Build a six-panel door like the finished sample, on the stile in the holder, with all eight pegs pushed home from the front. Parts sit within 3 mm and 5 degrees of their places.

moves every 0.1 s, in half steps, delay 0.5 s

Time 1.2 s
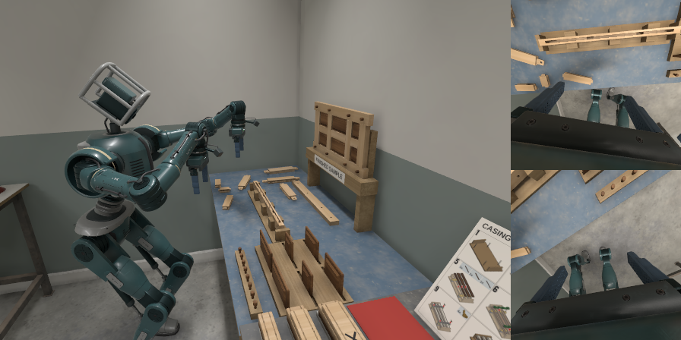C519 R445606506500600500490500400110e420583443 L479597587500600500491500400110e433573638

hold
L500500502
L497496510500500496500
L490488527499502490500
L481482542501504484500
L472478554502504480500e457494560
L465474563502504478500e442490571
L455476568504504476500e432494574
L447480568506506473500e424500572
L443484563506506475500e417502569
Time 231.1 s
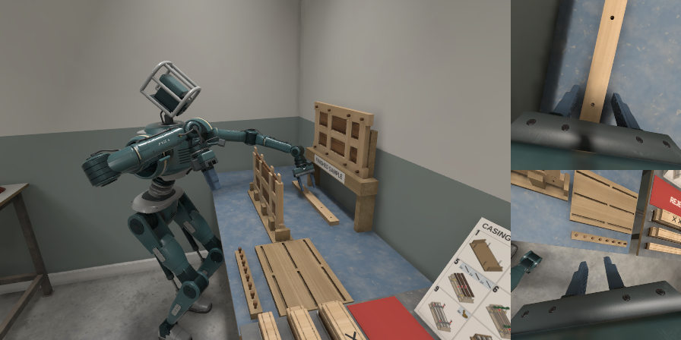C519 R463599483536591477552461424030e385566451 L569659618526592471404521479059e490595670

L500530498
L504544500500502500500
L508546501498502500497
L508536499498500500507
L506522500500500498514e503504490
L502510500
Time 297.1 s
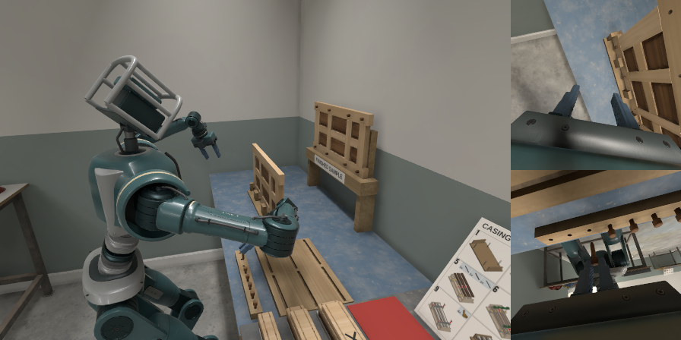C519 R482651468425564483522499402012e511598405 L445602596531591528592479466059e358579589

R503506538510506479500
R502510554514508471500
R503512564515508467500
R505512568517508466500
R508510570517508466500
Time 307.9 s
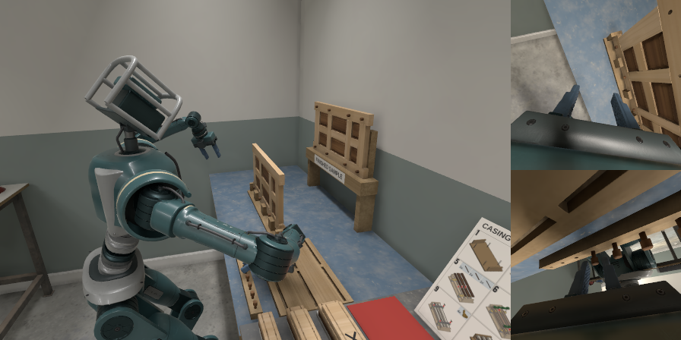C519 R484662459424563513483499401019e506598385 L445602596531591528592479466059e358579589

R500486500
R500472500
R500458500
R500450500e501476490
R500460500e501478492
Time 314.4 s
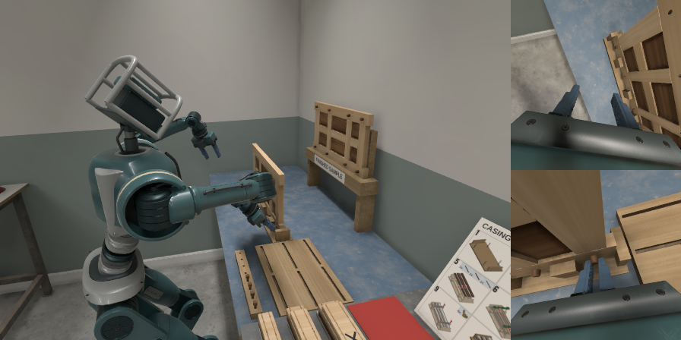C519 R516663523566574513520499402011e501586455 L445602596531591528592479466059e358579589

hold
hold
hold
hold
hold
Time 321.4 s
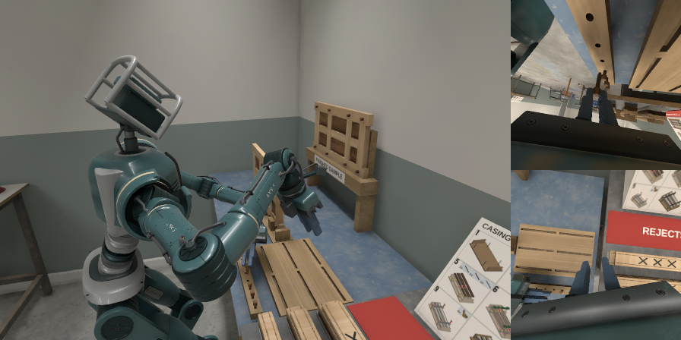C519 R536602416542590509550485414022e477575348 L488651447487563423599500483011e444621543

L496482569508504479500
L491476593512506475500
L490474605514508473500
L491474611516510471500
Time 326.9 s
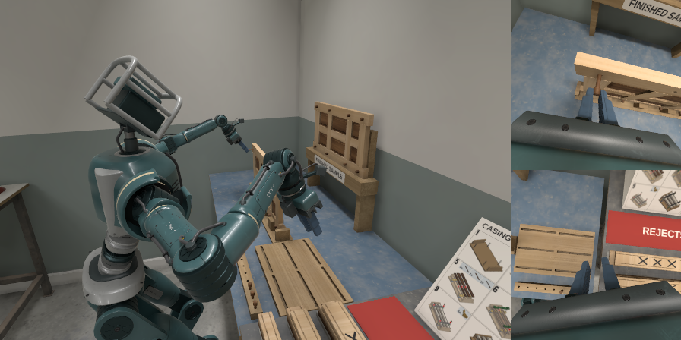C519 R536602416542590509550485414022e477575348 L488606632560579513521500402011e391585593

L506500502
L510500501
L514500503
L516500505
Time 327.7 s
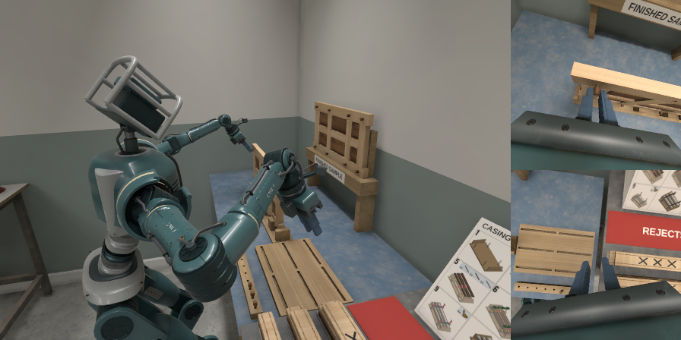C519 R536602416542590509550485414022e477575348 L492606633560579513521500402011e395585592

hold
hold
L498500500
L490500499
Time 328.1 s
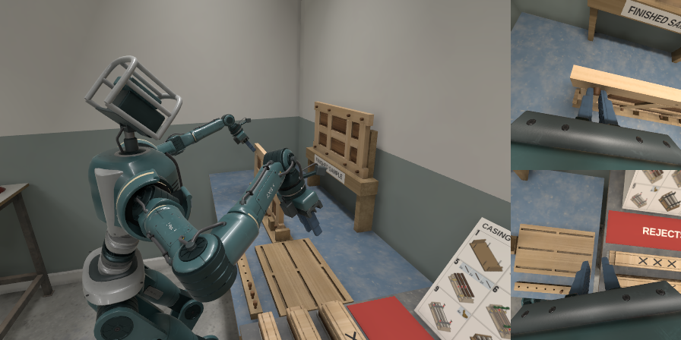C519 R536602416542590509550485414022e478575348 L496606634559580513521500402011e401584591

L486500497
L486500497
L490500499
L494500498500500500514
L496500498500500500510
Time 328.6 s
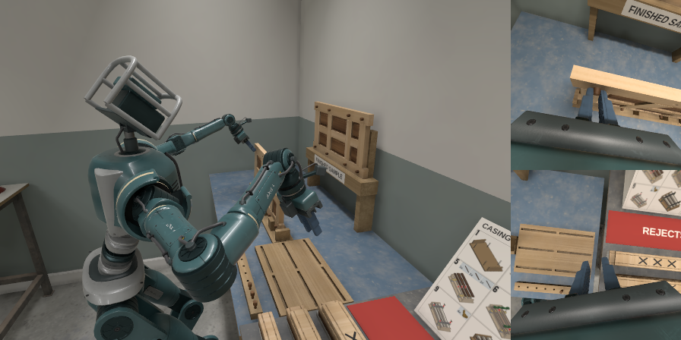C519 R536602416542590509550485414022e477575348 L495606634559579513521500402011e399584592

hold
L500500500
hold
hold
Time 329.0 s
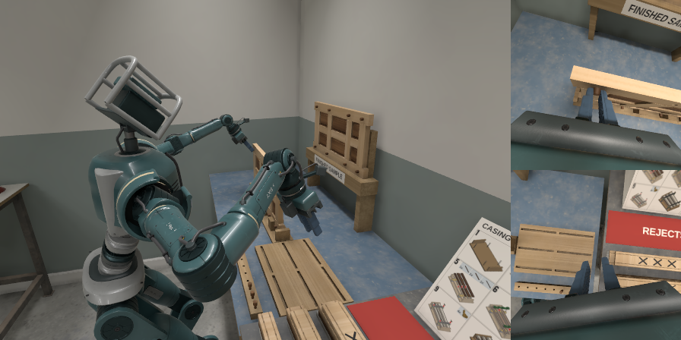C519 R536602416542590509550485414022e477575348 L493606633560579513521500402011e397585592

hold
hold
L475490494498500502500
L452482482494498502513
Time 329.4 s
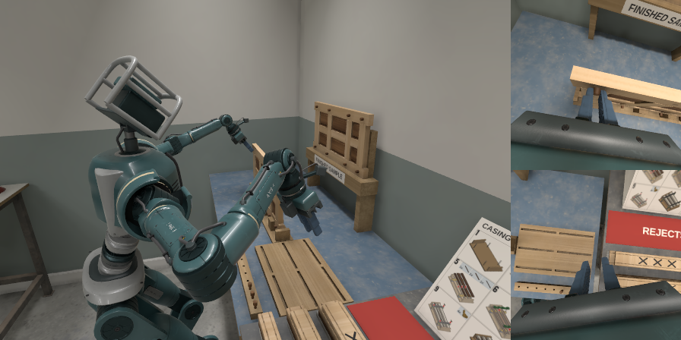C519 R536602416542590509550485414022e477575348 L493606633560579513521500402019e396585592

L453490446484494505500
L476510408475492508500
L493522386471490510500e478500502
L499528384471488510500
L503528383471488510500
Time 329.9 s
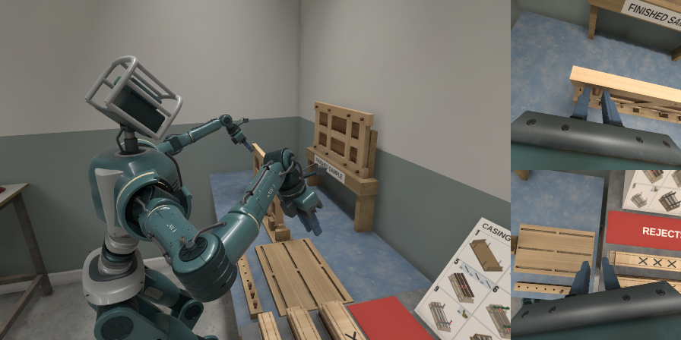C519 R536602416542590509550485414022e477575348 L489604632559580512521499402021e392585593

L505530383471490512500
L505528383473490512500
L505528383473490514500
L505528385473488514500
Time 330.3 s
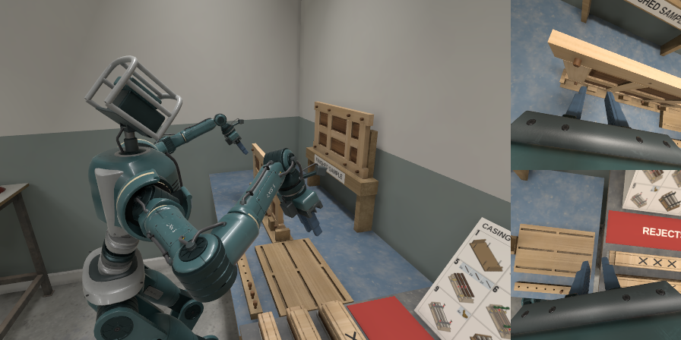C519 R536602416542590509550485414022e478575348 L485606613555584503528484405034e386585593

L505528385473488516500
L503528385475488516500
L505526385475490516500e534506495
L505526385475488516500e538510493
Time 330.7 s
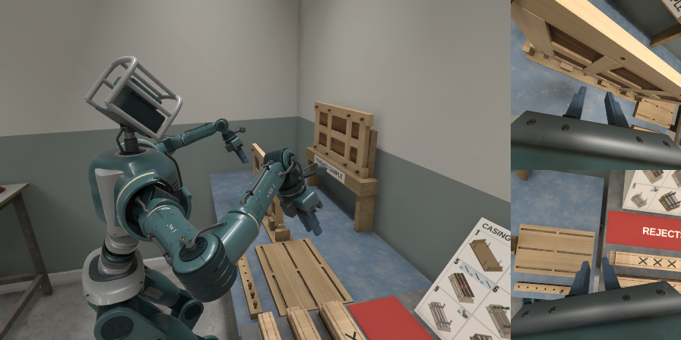C519 R536602416542590509550485414022e478575348 L485612589548587490538469413034e388588593

L505524387475488518500
L503526387477488518500
L503526385478488520500
L505526385478488520500
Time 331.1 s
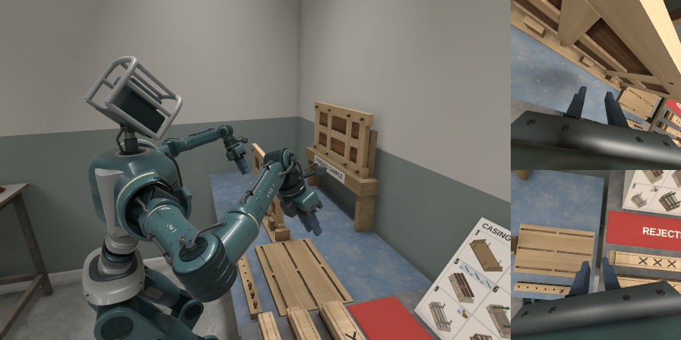C519 R536602416542590509550485414022e478575348 L486618565540589478549459423034e395590592

L505526387478488520500
L505526387478488522500
L503524387480488522500e560520467
L503524387480488522500
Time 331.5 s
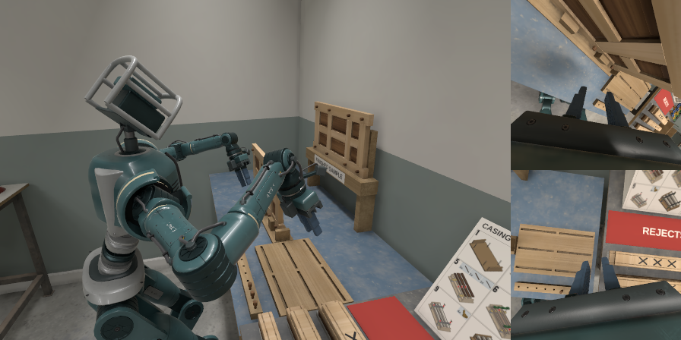C519 R536602416542590509550485414022e477575348 L487624538530588464563454438034e405594589

L503524387482488524500
L505526389482488524500
L505524387482490524500
L503524387484490523500
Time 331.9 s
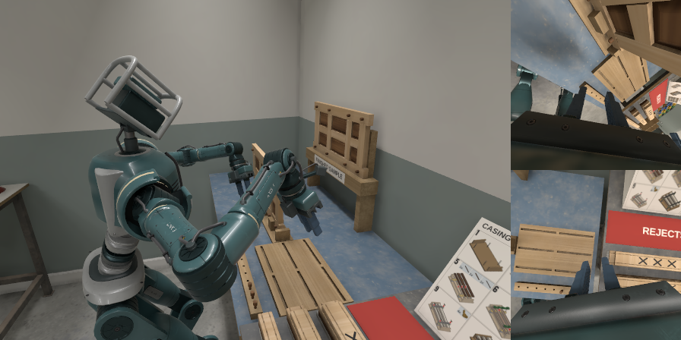C519 R536602416542590509550485414022e477575348 L488629517521586454574455450034e418599583

L503524387484490523500
L505524387484490523500
L505524387484490525500e545524430
L505524389486490525500
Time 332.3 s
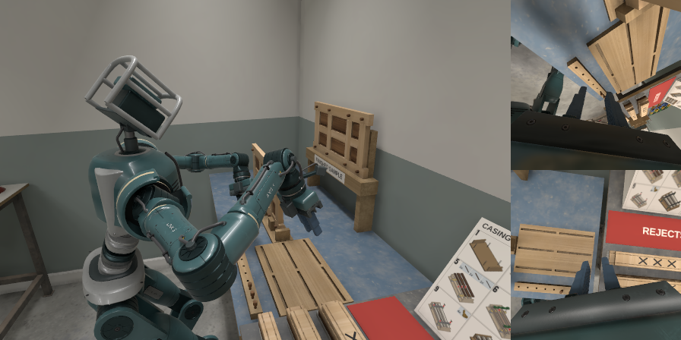C519 R536602416542590509550485414022e477575348 L489634493511582444585463462034e431605572

L503526389486492525500
L503526389486492527500
L504530395488492527500
L502536426492494521500
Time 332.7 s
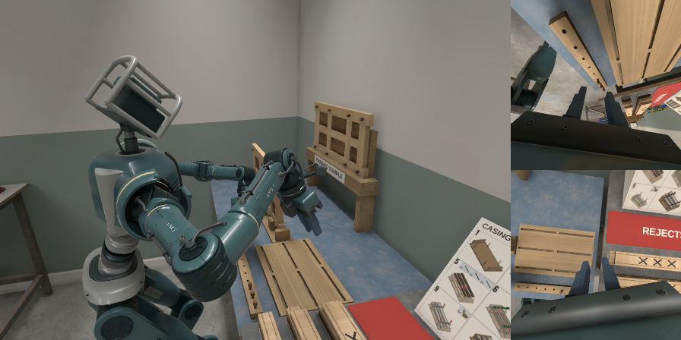C519 R536602416542590509550485414022e477575348 L490639469501576435593475472034e441611558

L501540460493496515500
L501532486
L502522496498498502500
hold
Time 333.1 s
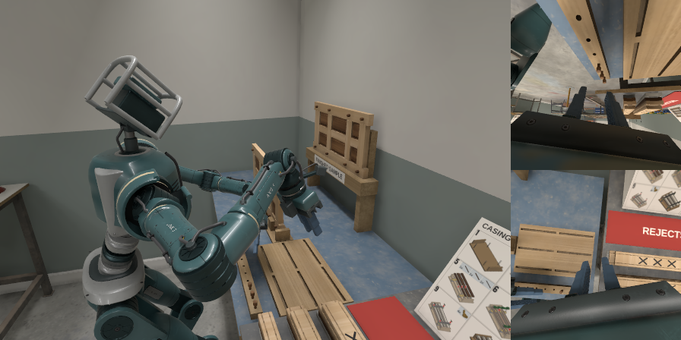C519 R536602416542590509550485414022e477575348 L490644445490568427597492479034e448617540

L502504502
hold
hold
L500500500
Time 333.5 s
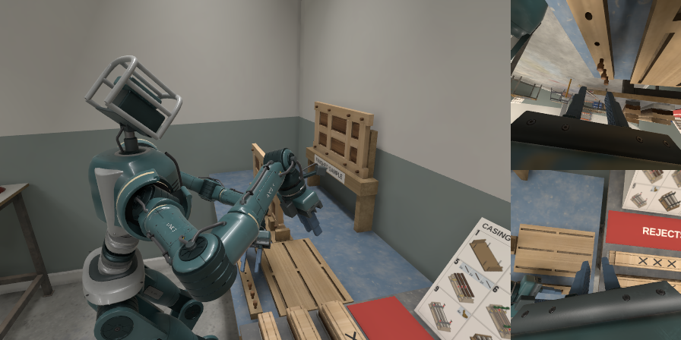C519 R536602416542590509550485414022e477575348 L491652437486564424598500482034e447621534

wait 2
L498512498
L496526498498498500500
L496538498
L498542500498500500489
L500534498
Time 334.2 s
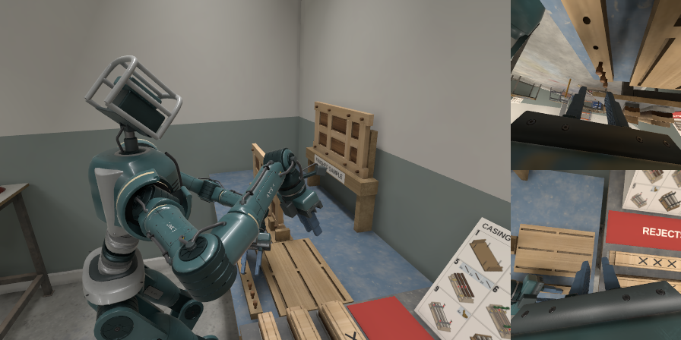C519 R536602416542590509550485414022e477575348 L491653437486564424598500482034e447621534

L500522500
L500510500
hold
hold
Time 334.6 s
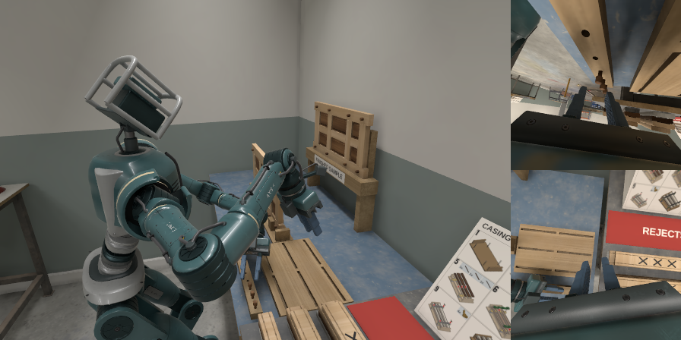C519 R536602416542590509550485414022e477575348 L490659437487563424599500483031e445625533

L500500500502500500476
hold
L500500500500500500500
hold
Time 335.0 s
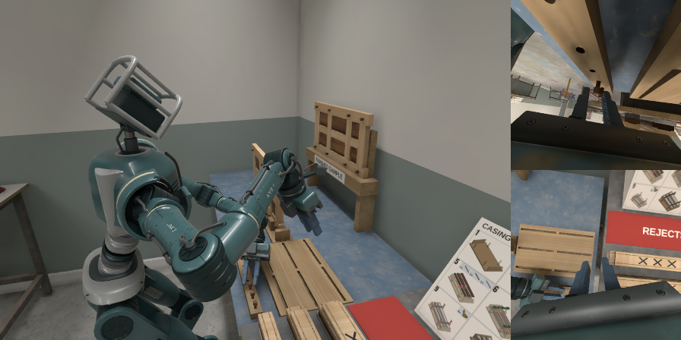C519 R536602416542590509550485414022e477575348 L490662437487563423598500483023e444626532

L500498500
L500486500
L500472500
L500458500e513478513
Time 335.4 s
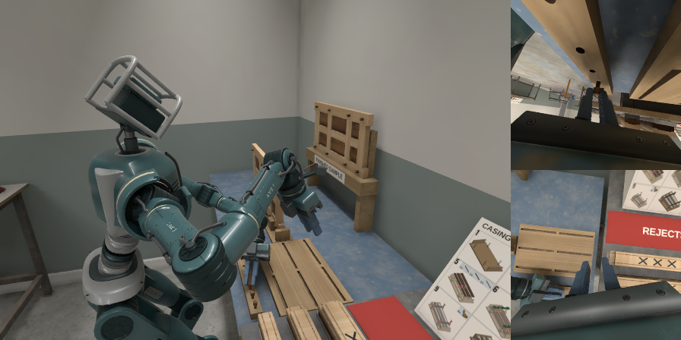C519 R536602416542590509550485414022e477575348 L490662437487563424598500483011e445626532

L500450500
L500460500
L498474500
L500488500
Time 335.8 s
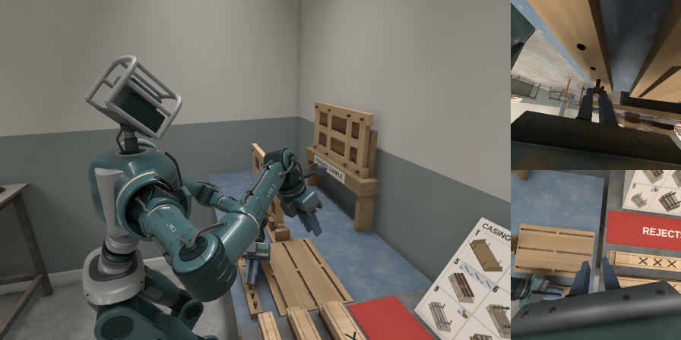C519 R536602416542590509550485414022e477575348 L490659437487563424599500483011e445625533

hold
hold
hold
L498498504502502496500
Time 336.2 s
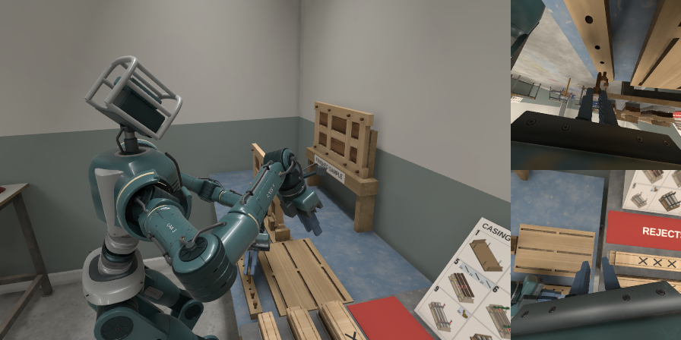C519 R536602416542590509550485414022e477575348 L490652437487563424599500483011e447621535

L499494512503502492500
L499488534507502483500
L499482558508504479500
L496476581512508473500
L494472595516510471500
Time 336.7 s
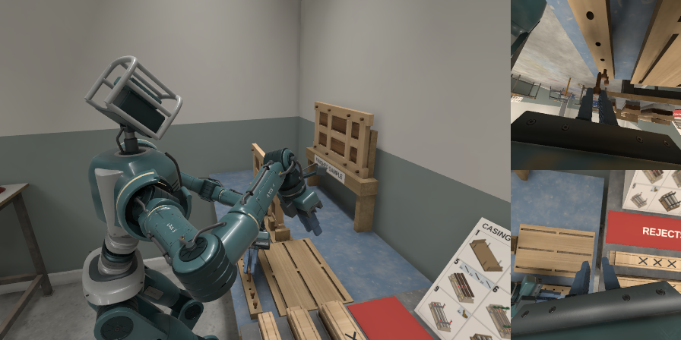C519 R536602416542590509550485414022e477575348 L490651437487564424598499482011e447621535

L492470603518510468500
L492470605518510468500
L495470607518512468500e460460579
L494470605518512470500e458458574
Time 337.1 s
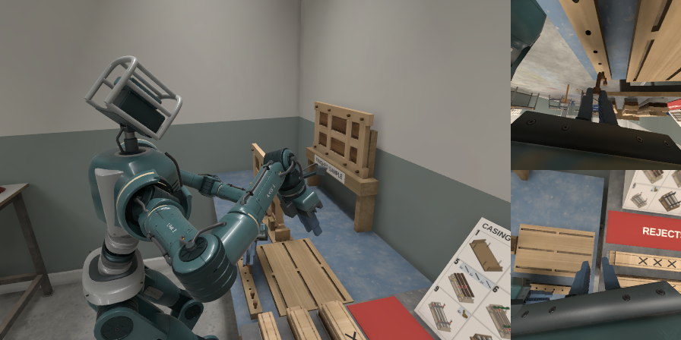C519 R536602416542590509550485414022e477575348 L490647448495569428597486479011e445618545

L494470605520512472500
L494470603522512472500
L494468603522512472500
L494470603522512474500
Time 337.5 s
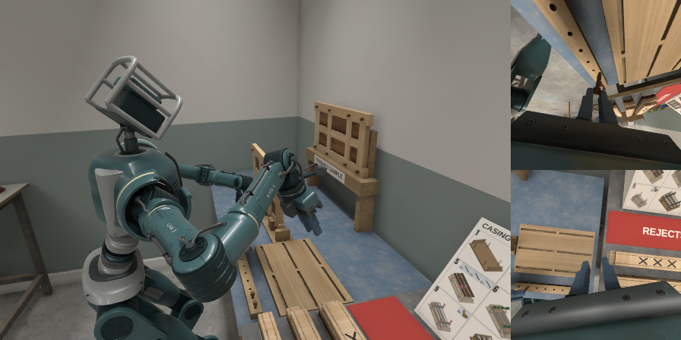C519 R536602416542590509550485414022e477575348 L488641470507578437589467469011e438610563

L494470601522514476500
L494470601524514476500
L494470599526514476500e441462539
L494470601526512476500
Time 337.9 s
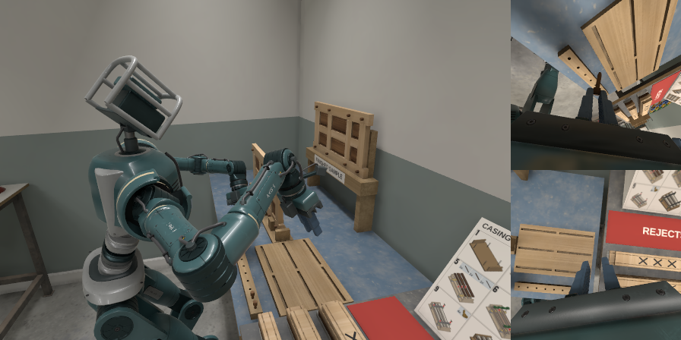C519 R536602416542590509550485414022e477575348 L487634492520583449577455456011e428603576

L494468601526512478500
L494468603526514480500
L494468603528514480500
L494468603528514480500
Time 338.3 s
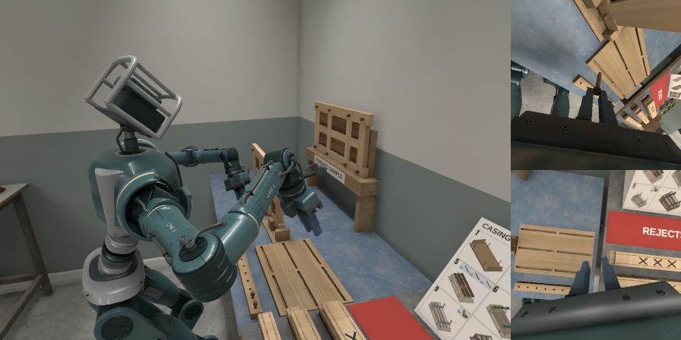C519 R536602416542590509550485414022e477575348 L486628514531587461564451441011e415596585

L492468603531512481500
L492466605531512483500
L493466607531512483500
L495466607531514485500e446476504
